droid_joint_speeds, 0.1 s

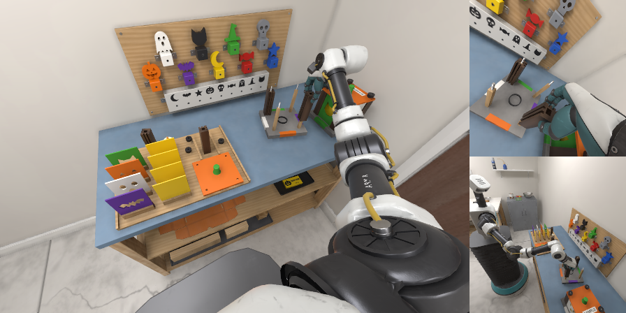R joints 44 51 64 39 -74 -2, 527 -650 195, 1 -2 -100, 94 -34 2, 27, tips 15 25 124, 23 66 125, 6 66 125, -10 43 56, -21 39 53. Torso joints 346. Base. Head -29 49. Camera 78 -44 641, 55 -31 -78, -48 -88 1

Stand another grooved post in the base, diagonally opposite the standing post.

[-0.11, -0.09, -0.18, -0.02, 0.27, -0.08, 0.88, 0.000, 0.000, 0.000, 0.000, 0.000, 0.000, 0.000, 0.000, 0.000, 0.000, 0.000, 0.000, 0.000, 0.000, 0.000, 0.000, 0.000, 0.000, 0.00, 0.00, 0.00]
